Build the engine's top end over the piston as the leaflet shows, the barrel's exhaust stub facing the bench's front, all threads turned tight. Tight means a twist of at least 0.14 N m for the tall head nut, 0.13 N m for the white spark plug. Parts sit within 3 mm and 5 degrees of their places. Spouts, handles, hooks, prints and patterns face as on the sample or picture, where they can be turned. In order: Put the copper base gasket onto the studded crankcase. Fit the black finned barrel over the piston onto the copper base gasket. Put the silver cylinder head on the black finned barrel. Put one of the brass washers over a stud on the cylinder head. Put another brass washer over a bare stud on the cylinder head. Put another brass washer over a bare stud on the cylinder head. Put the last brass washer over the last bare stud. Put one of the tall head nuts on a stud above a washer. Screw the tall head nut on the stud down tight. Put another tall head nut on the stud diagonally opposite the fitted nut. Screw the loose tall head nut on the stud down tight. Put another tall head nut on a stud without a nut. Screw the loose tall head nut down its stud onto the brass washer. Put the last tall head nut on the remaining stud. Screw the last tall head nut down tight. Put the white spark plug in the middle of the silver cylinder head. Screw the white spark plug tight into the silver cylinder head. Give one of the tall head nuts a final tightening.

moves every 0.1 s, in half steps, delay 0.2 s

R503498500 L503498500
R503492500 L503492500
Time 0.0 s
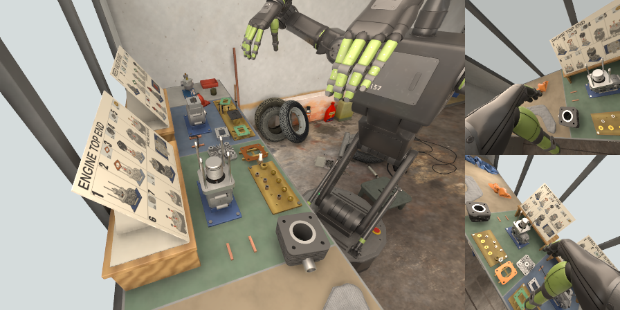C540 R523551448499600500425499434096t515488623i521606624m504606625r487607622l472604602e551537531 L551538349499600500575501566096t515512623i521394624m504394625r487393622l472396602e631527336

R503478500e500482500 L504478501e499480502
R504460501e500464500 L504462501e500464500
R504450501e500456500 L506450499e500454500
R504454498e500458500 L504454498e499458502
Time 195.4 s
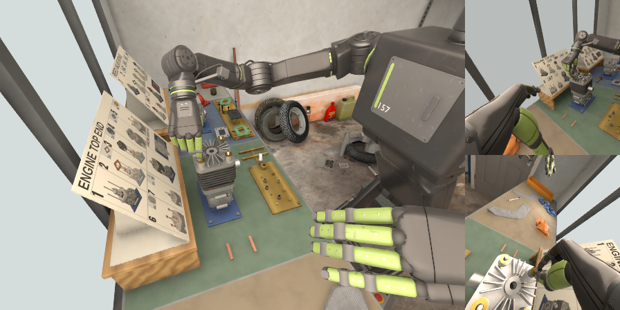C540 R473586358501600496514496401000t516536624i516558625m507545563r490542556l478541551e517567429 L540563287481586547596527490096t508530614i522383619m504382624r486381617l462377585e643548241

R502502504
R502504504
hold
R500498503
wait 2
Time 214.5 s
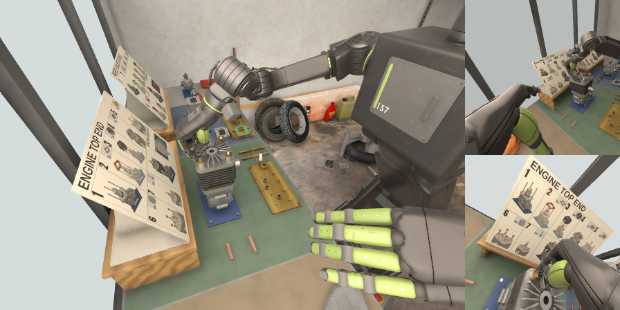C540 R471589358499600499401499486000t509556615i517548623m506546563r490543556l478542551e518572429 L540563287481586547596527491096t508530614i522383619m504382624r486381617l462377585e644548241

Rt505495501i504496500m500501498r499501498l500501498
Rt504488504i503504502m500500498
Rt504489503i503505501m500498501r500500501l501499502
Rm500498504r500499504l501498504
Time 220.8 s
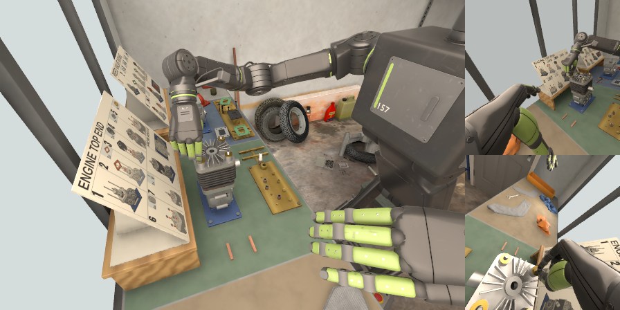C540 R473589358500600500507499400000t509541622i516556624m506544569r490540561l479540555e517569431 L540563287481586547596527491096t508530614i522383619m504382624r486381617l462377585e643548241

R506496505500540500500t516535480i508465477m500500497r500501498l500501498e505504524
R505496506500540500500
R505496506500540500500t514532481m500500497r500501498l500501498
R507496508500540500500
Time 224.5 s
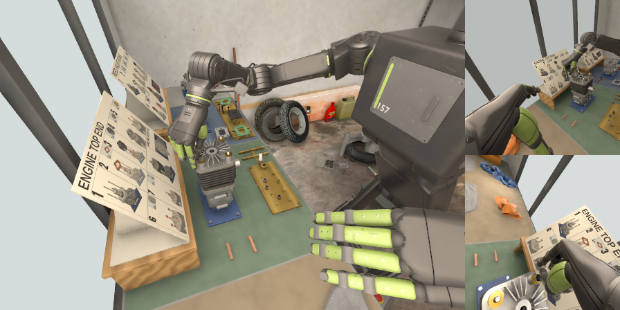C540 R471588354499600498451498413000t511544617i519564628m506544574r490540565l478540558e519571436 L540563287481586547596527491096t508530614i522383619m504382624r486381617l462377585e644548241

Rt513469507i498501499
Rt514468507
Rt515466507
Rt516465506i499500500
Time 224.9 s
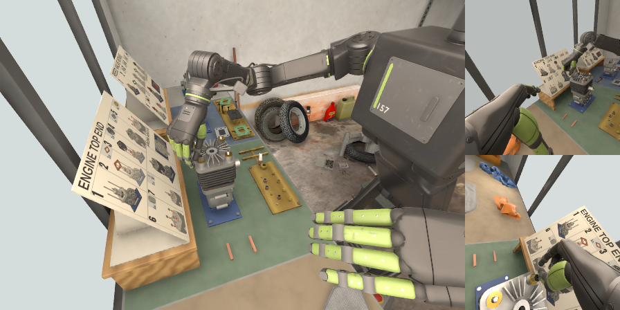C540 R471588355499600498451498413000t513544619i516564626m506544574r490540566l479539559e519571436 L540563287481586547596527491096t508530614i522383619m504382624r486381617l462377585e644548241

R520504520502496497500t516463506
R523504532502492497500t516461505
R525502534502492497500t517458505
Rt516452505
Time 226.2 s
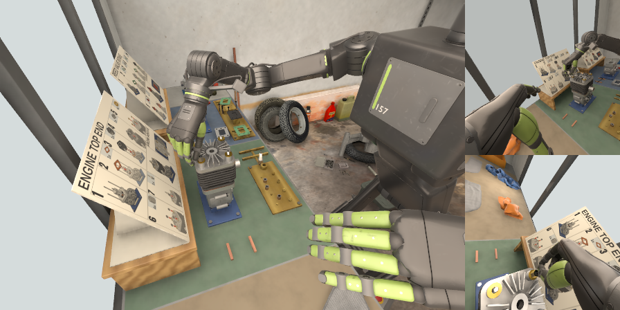C540 R471588357499600499457498410000t516551617i515565626m506544574r490540566l479539559e519571439 L539564286481586547596526491096t508530614i522383619m504382624r486381617l462377585e644548241

Rt520451503i500498500
R510510507t508482500
Rt490521501
Rt486530501i500497499
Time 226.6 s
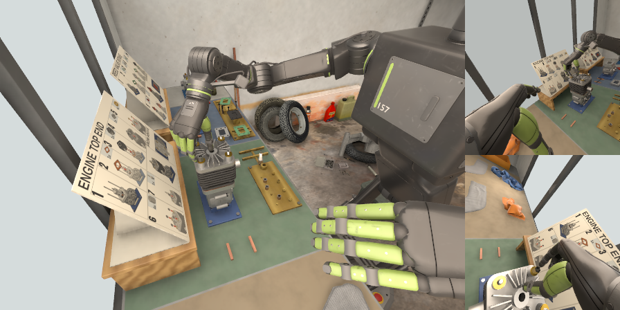C540 R473587359498600499458498409037t532502625i515564626m506544574r490540566l479539559e520571439 L542562289480586546596527490096t507530614i522383619m504382624r486381617l462377585e644548241

Rt489525499
R502498501500498500500t492513498
R503502500501486498500
R501506496502472497500
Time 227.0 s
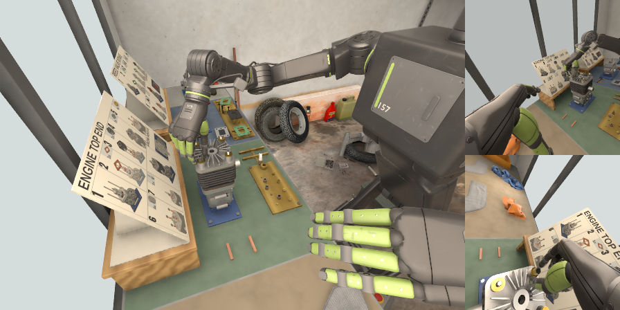C540 R472588357499600499458499409012t520526626i515562626m506544574r490540566l479539559e519571437 L540564287481586547596526490096t508530614i522383619m504382624r486381617l462377585e643548241

R498506496501462498500t498503499
R497502498500460500500t498504499
R497500500500474500500t498505499
Rt498506499
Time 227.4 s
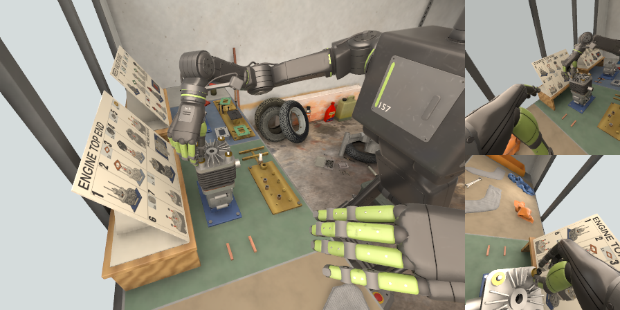C540 R472589357501600500476500403010t516528625i515562626m506544574r490540566l479539559e518570434 L541563288480586547596527490096t508530614i522383619m504382624r486381617l462377585e643548241

R502498501
Rt500505499
Rt500505499
Rt500505499
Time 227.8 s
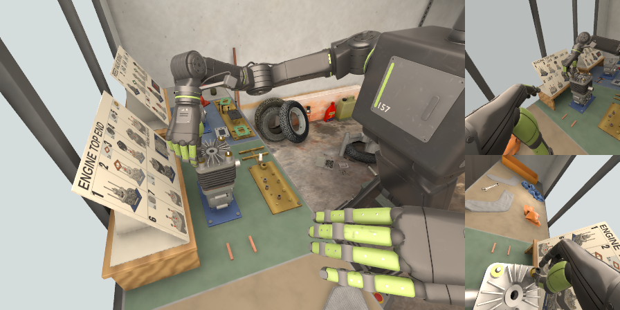C540 R471589357501600501487501401008t514530624i515562626m506544574r490540566l479539559e518569432 L540563287481586547596527490096t508530614i522383619m504382624r486381617l462377585e643548241

R503498502500498500500t501505499
R510494507500486500500
R514492511499476502500t501505499
R511494508499478502500
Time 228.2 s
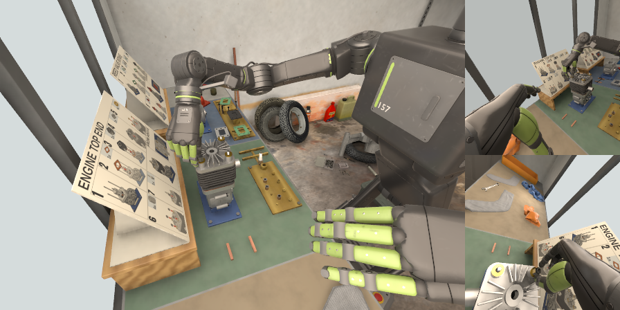C540 R471589357501600501488501401007t514531624i515562626m506544574r490540566l479539559e518569432 L540563287481586547596527490096t508530614i522383619m504382624r486381617l462377585e643548241

R508496506500488500500t503503500
hold
R502496501500498500500t504502500
Rt503501500
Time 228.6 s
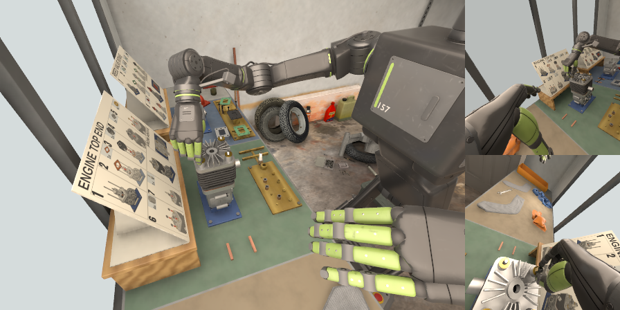C540 R473589358500600500502500400005t513533624i515562626m506544574r490540566l479539559e517569431 L540563287481586547596527490096t508530614i522383619m504382624r486381617l462377585e643548241

R502498501t503501500
hold
hold
Rt501501499
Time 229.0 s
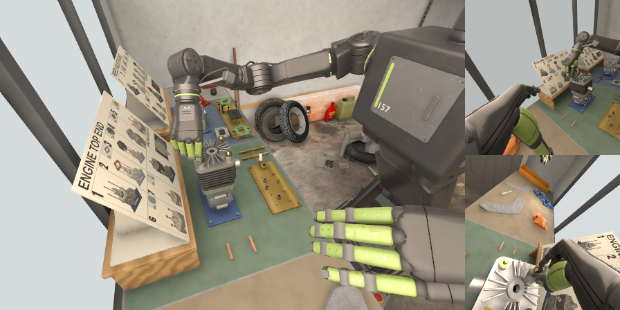C540 R473588358500600501503501400005t517533625i515562626m506544574r490540566l479539559e517568431 L540563287481586547596527491096t508530614i522383619m504382624r486381617l462377585e643548241

hold
R502498501t500500499
Rt499500500
R502498501t499500500
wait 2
Rt499499500i501494500
hold
Ri501494500
Rt499501500i500497499
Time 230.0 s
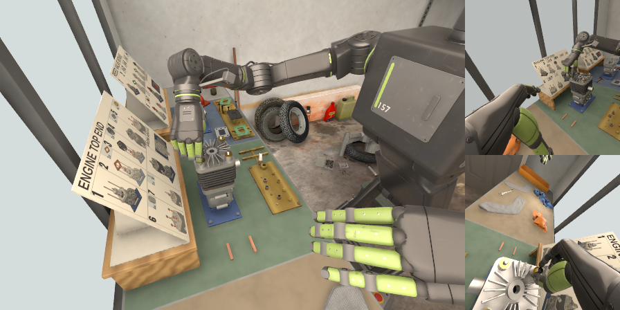C540 R473589358500600501503501400006t516531624i515561626m506544574r490540566l479539559e517568431 L540563287481586547596527491096t508530614i522383619m504382624r486381617l462377585e643548241

Rt501517495i503482493m500500498r500501498l500500499
Rt503526491i505475488m500500497r500500497l500500497
R502498504500502500500t502524491m500500497r500500497l501500497
R502498504500512500500t501526490i505474487m500500497r500500497
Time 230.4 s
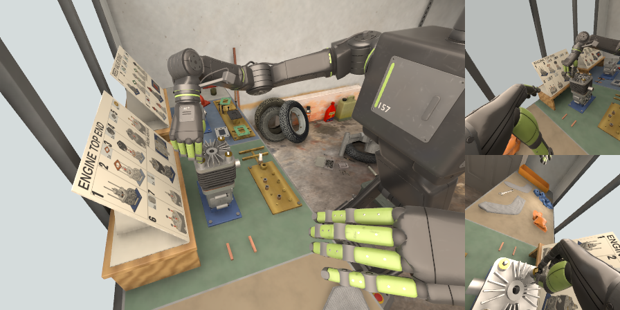C540 R473589357500600501503501400002t516533624i516556626m506544573r490540565l479539559e517568431 L540563287481586547596527491096t508530614i522383619m504382624r486381617l462377585e643548241

R503498502500522500500t502529487i506470484m500500497r500500497l501501498
R503498502500532500500t503533484i507467481m500500497r500500497l500500498
R502498504500538500500t504537481i508464477m500500497r500500497l500500498
R503498502500540500500t506540478i509461474m500500497r500500497l500500498
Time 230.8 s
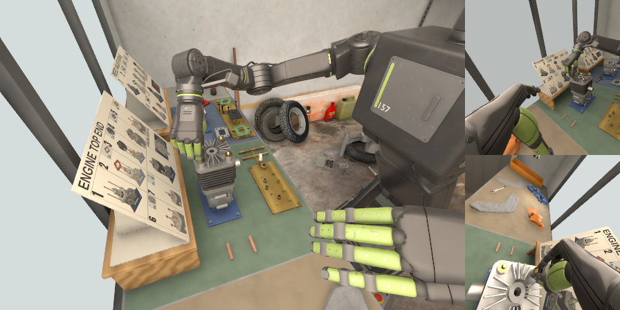C540 R473589358500600501491501400001t515534624i516556625m506544569r491540561l479540555e518569432 L540563287481586547596527490096t508530614i522383619m504382624r486381617l462377585e643548241

R503498502500538500500m500500497l500501498
R502498504500538500500m500500497r499501498l500501498
R500498503500540500500m500500497
R500498503500540500500
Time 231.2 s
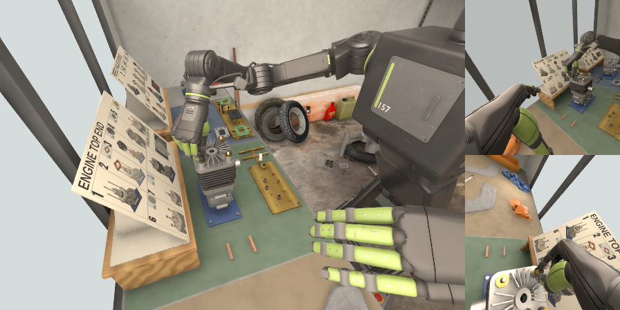C540 R473589358500600501462501407000t512535623i516555625m506544566r491540558l479540553e519571436 L540563287481586547596527490096t508530614i522383619m504382624r486381617l462377585e643548241

R500498503500536500500t512539478m500501498r500502499l500501499
R499498504500522500500
hold
Rt515535482i507466479r500501499
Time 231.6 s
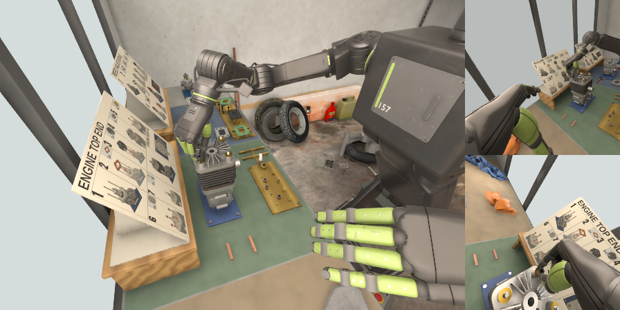C540 R473589357501600500438501421000t508536623i517554625m506545563r490542556l478541551e519572437 L540563287481586547596527491096t508530614i522383619m504382624r486381617l462377585e643548241

Rt516539478i508463475
R500498503500502500500
R502496504500516500500t516539478
R502498504500532500500t517539478i508463476e498494499
R502498504502544501500
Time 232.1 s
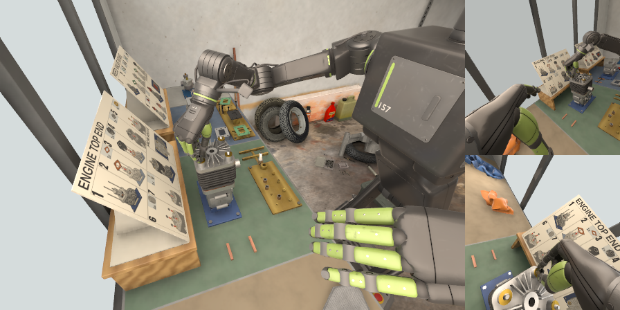C540 R473589357501600500437500423000t508535623i517554625m506545562r490543556l478541551e519572438 L540563287481586547596527491096t508530614i522383619m504382624r486381617l462377585e643548241

R502496504502546501500
R501496506500530500500t520539477i508464476
R501496506
hold
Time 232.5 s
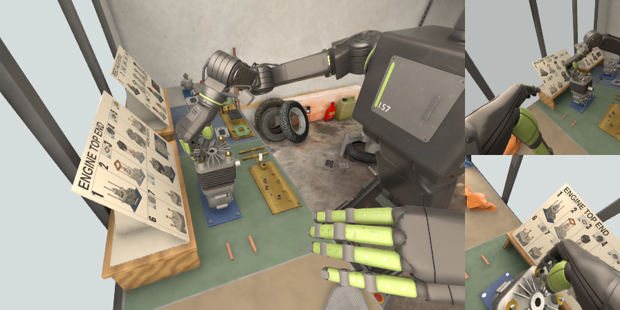C540 R473589357500600500417500444000t506536622i517554625m506545562r490543556l478541551e519572436 L540563287481586547596527491096t508530614i522383619m504382624r486381617l462377585e643548241

Rt523539477i508465477
R501496506501502498500
R501496506501512498500
R501496506502522501500
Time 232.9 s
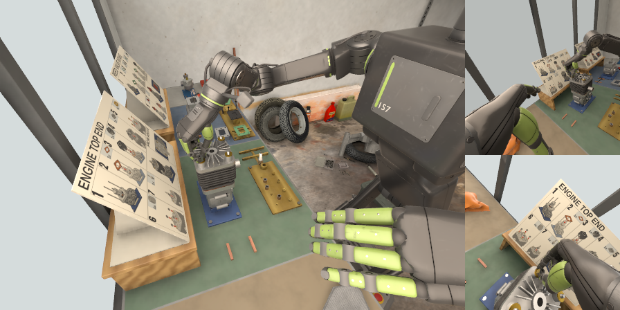C540 R473589357500600499415500448000t506536622i517553625m506545562r490543556l478541551e519572436 L540563287481586547596527490096t508530614i522383619m504382624r486381617l462377585e643548241

R501496506502530501500
R501496506500530500500
R502496507501520498500
hold
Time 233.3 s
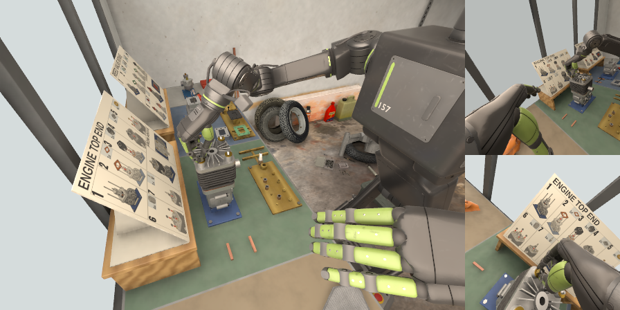C540 R473589357500600500408500460000t506536622i517553624m506545562r490543556l478541551e519572434 L540563287481586547596527491096t508530614i522383619m504382624r486381617l462377585e643548241

hold
hold
R502498507500506500500
R502498507500514500500
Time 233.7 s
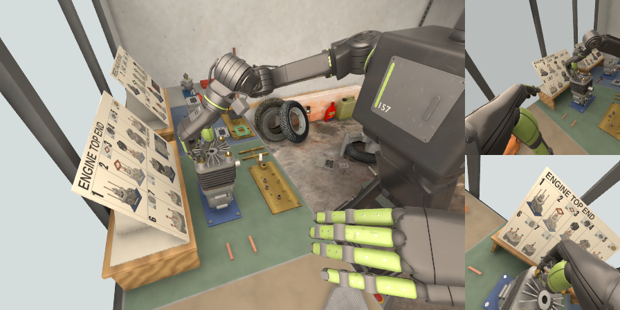C540 R473589357500600500405500468000t506536622i517553624m506545562r490543556l478541551e518572432 L540563287481586547596527491096t508530614i522383619m504382624r486381617l462377585e643548241

R504498505501520498500
R502498507501522498500
R502498507501516498500
Rt525540476i508467478
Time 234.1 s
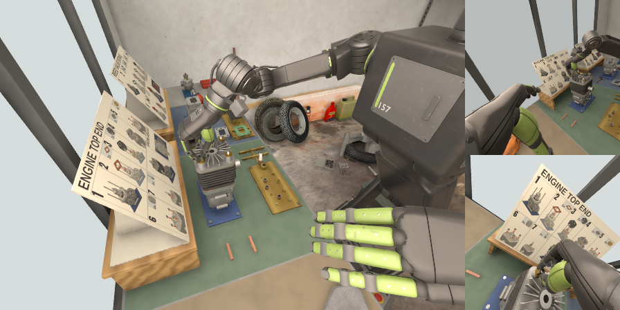C540 R473589357500600499403500477000t505536622i517552624m506545562r490543556l478541551e518572431 L540563287481586547596527490096t508530614i522383619m504382624r486381617l462377585e643548241

hold
hold
R504496508503510500500
R504496508503522500500
